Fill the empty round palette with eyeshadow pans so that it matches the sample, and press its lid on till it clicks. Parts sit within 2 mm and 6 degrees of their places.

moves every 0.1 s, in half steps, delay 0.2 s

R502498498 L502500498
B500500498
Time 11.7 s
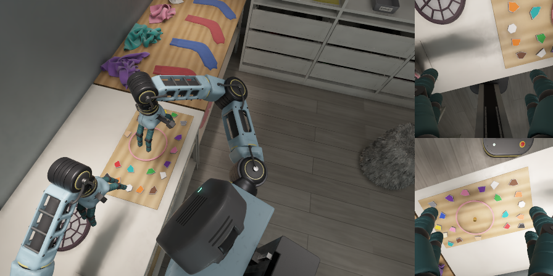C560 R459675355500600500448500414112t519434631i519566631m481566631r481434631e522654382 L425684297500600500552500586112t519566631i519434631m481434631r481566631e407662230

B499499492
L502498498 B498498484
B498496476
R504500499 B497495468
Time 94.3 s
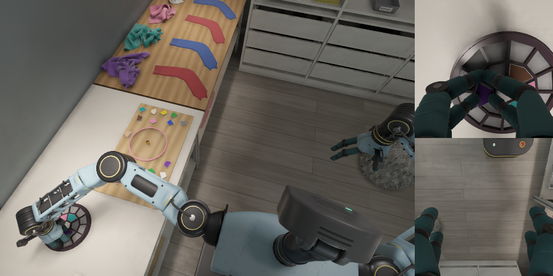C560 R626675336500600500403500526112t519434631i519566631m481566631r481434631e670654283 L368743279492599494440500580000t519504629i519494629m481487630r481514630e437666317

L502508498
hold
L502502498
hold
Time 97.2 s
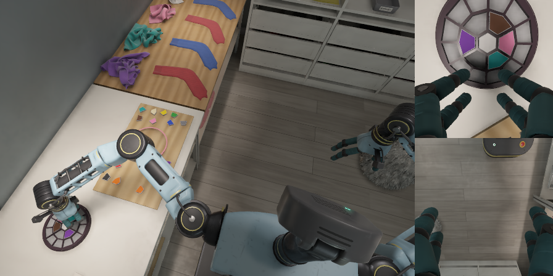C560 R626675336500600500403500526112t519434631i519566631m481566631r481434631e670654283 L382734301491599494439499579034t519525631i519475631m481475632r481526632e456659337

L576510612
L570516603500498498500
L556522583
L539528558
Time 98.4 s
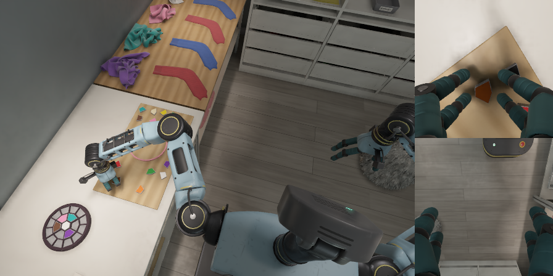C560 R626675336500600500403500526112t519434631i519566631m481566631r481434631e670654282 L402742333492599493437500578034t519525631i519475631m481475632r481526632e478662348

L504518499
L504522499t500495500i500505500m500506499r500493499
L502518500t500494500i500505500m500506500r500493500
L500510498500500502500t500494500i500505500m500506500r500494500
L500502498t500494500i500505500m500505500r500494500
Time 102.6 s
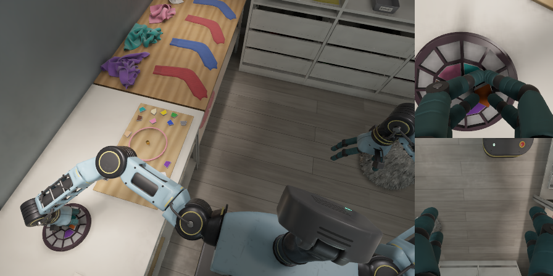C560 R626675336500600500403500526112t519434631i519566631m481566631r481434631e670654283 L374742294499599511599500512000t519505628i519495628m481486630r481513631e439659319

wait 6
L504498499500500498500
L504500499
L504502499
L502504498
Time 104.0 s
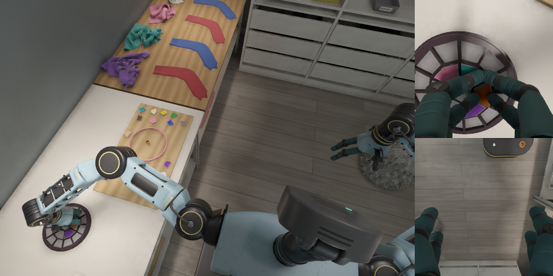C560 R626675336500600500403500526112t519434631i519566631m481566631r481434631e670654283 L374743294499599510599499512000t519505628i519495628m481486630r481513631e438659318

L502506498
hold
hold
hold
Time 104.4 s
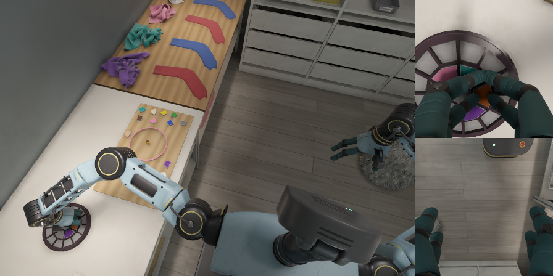C560 R626675336500600500403500526112t519434631i519566631m481566631r481434631e670654283 L374745294499599510599499512000t519505628i519495628m481486630r481513631e438660318

Lt500488493i500520487m500529483r500471483
Lt500500499i500506496m500515493r500486493
Lt500513502i500488502m500497499r500504499
Lt500518503i500482504m500490501r500511501
Li500483504m500488501r500512501
Li500489502m500491501r500509501
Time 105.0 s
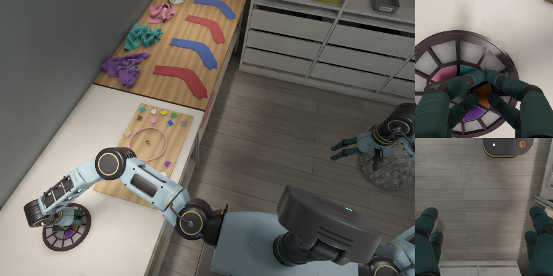C560 R626675336500600500403500526112t519434631i519566631m481566631r481434631e670654283 L374745294499599510599499512012t519515630i519488629m481484630r481515630e438660318

Lr500504500
Lm500494501r500501500
L500498498m500493501
L500496498
L500488498m500492502
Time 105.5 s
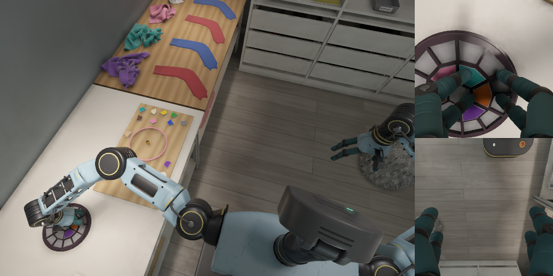C560 R626675336500600500403500526112t519434631i519566631m481566631r481434631e670654283 L375745294499599510599499512031t519524631i519477631m481480630r481524631e438660318

L500478498m500492502
L509468502500502500500m500499500
L520462509500506500500m500502500
L543462523500512500500m500503499
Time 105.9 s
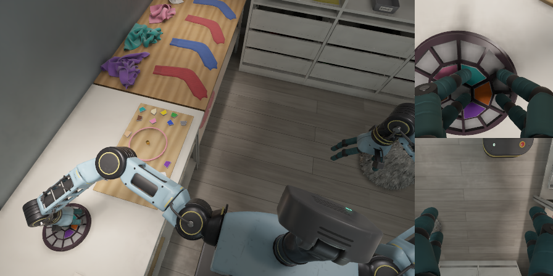C560 R626675336500600500403500526112t519434631i519566631m481566631r481434631e670654283 L374742294499599510599500512031t519524631i519477631m481473632r481524631e439659319

L568466540500520500500m500503500e554454553
L596472560500528500500
L619478572500534500500m500501500
L633486579500538498500
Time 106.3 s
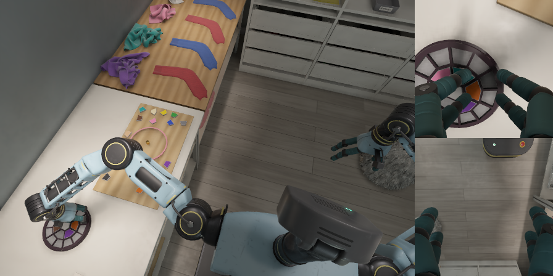C560 R626675336500600500403500526112t519434631i519566631m481566631r481434631e670654283 L383736299499599510600500504031t519524631i519477631m481476631r481524631e448651328

L637494581500540498500
L639500580500540498500
L639504580499540496500e620460535
L632508575499538496500
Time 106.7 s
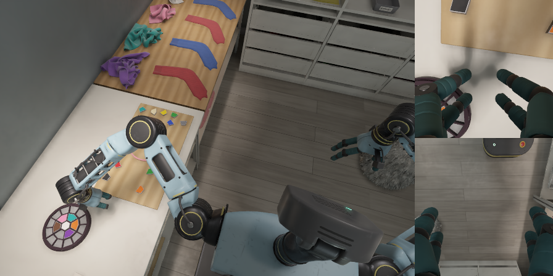C560 R626675336500600500403500526112t519434631i519566631m481566631r481434631e670654283 L406734313500599510598502481031t519524631i519477631m481476631r481524631e468643340

L621514569499536496500
L598522555502530498500
L570528538502520498500
L541530523502512498500
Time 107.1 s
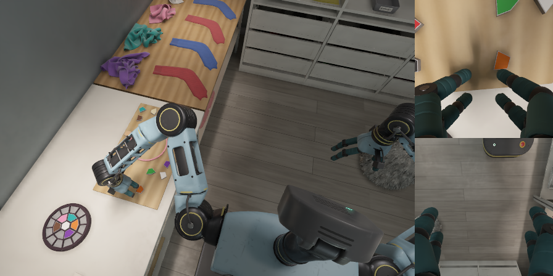C560 R627675336500600500403500526112t519434631i519566631m481566631r481434631e670654283 L428736327503600509591501459031t519524631i519477631m481476631r481524631e487638343

L518528511
L507520503500502498500
hold
hold
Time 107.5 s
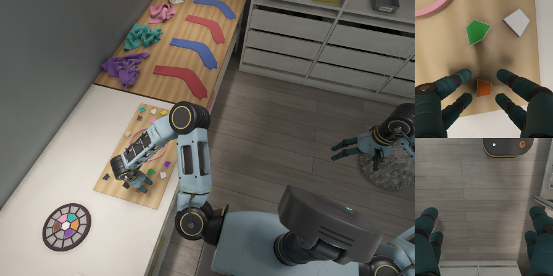C560 R627675336500600500403500526112t519434631i519566631m481566631r481434631e670654283 L436741331504599509588501452031t519524631i519477631m481476631r481524631e490639344

L500500498
hold
hold
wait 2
L500500498
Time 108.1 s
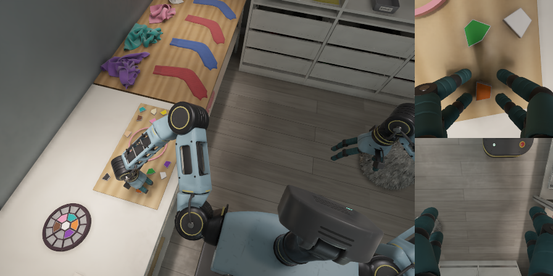C560 R627675336500600500403500526112t519434631i519566631m481566631r481434631e670654283 L436742331505599509588500452031t519524631i519477631m481476631r481524631e490639344

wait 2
L499510496500506500500t500495500i500505500m500505500r500495500
L499522494500508500500
L499524494500508500500t500495500i500505500m500505500
L500518498t500495500i500506500m500505500r500495500
Lt500495500i500505500m500505500r500495500
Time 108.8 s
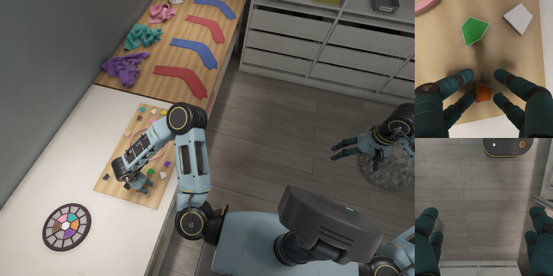C560 R627675336500600500403500526112t519434631i519566631m481566631r481434631e670654283 L435745331505599509586500449022t519519631i519481631m481481631r481520631e488641345

Lt500495500i500505500m500505500
L502500498t500495500i500506500m500500499r500501500
Lt500499499i500502499m500503499r500498499
L500502498t500496498i500508497m500510497r500491497
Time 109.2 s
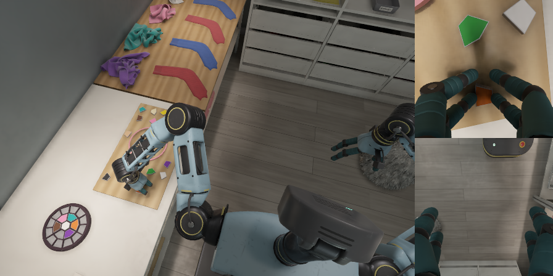C560 R627675336500600500403500526112t519434631i519566631m481566631r481434631e670654283 L436746331505599509586500449010t519513631i519487631m481483632r481518631e487641345

Li500506497m500510497
Lt500496499i500506498m500510497r500490498
Lr500490497
Lr500491497
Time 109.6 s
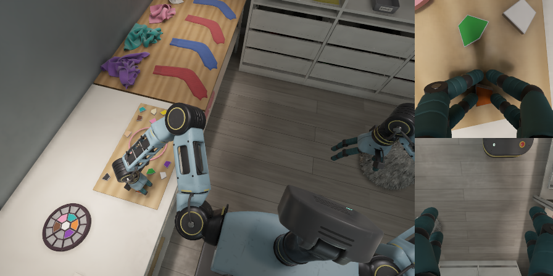C560 R627675336500600500403500526112t519434631i519566631m481566631r481434631e670654283 L436746331505599509586500449000t519509629i519493629m481485631r481516631e487641345

L500500498t500498499i500502499m500509497r500491497
L500498498t500497499i500504499m500508498r500492498
L500492498t500496499i500505498m500510497r500491497
L500482498t500496498i500506497m500511496r500490496
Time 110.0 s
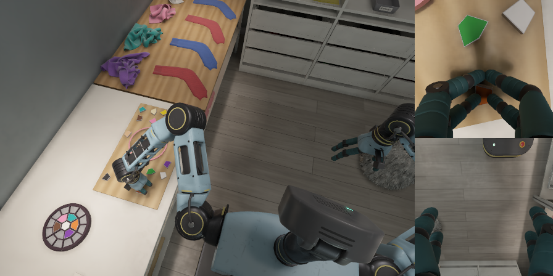C560 R627675336500600500403500526112t519434631i519566631m481566631r481434631e670654283 L436746331505599509586500449000t519508629i519494629m481489630r481512630e487641345

L498470498t500496498i500507497m500512495r500488495
L489460494500504500500t500495498i500508496m500513494r500487495
L475456488500508500500t500494498i500509496m500515494r500486494e492482491
L447458479500514500500t500494497i500510495m500516493r500485493
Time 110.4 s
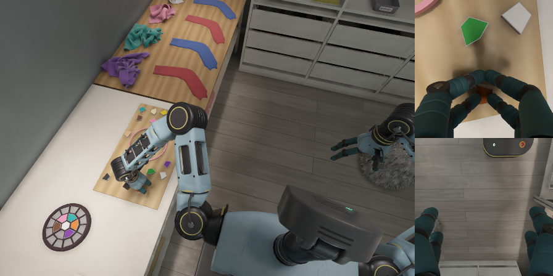C560 R627675336500600500403500526112t519434631i519566631m481566631r481434631e670654283 L435741330505599509586500448000t519507629i519495628m481489630r481512630e489639344

L422462472500520500500t500493497i500511494m500517492r500483492
L395472462500528500500t500492496i500512493m500518491r500482491
L378480455500532500500t500492496i500513493m500519490r500481491
L371490451500534500500t500491495i500514492m500520489r500480490
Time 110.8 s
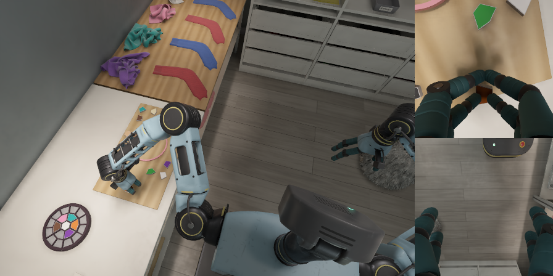C560 R627675336500600500403500526112t519434631i519566631m481566631r481434631e670654282 L423734326507599508579500439000t519507629i519495628m481489631r481512630e480639342

L369496449500534502500t500490495i500515491m500522488r500479489
L369500449500534502500i500516490m500523487r500478488e391536449
L369500449500534502500t500489494i500517489r500476487
L369502449500534502500t500488494i500518489m500525486r500475486
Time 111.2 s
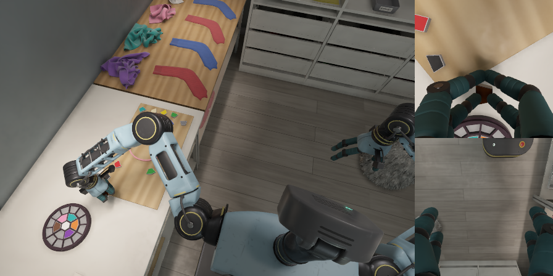C560 R626675336500600500403500526112t519434631i519566631m481566631r481434631e670654282 L399733318509599507564499423000t519506629i519496628m481489631r481512630e460645336

L371508451501534504500t500487493i500519488m500526484r500474485
L380516453503532504500i500520488m500527484r500473485
L395526460503528504500t500486493i500521487m500528483r500472484
L421532470503520504500t500485492i500522486m500529482r500471483
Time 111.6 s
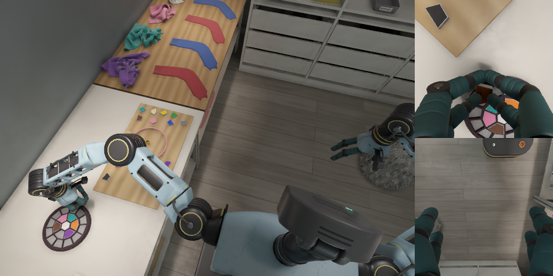C560 R626675336500600500403500526112t519434631i519566631m481566631r481434631e670654282 L376734309511599504547499412000t519506628i519496628m481489631r481512630e441655322

L448536481501514504500t500485491i500523485m500530481r500470482
L474532491t500484491i500524484m500531480r500469481
L489524498503502504500
L498514500t500484491i500524483m500531479r500469480
